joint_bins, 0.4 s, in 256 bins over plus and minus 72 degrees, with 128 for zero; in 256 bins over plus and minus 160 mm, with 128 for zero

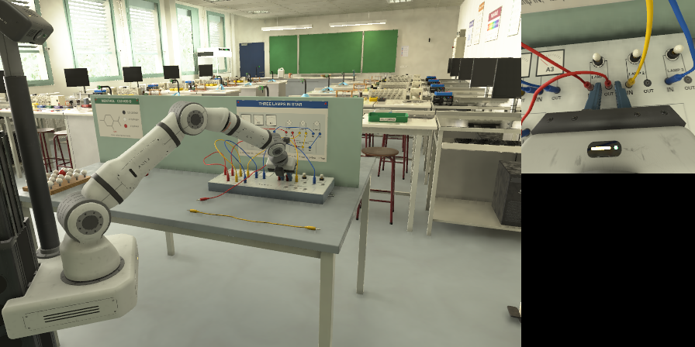R joints -22 50 67 36 32 -55, 778 367 60, 40 50 -77, 78 -63 0, 24. Torso joints 432. Base. Camera 260 -1012 525, 27 92 -29, 96 -29 -3

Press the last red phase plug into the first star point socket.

129 114 140 115 137 145 56 128 128 128 128
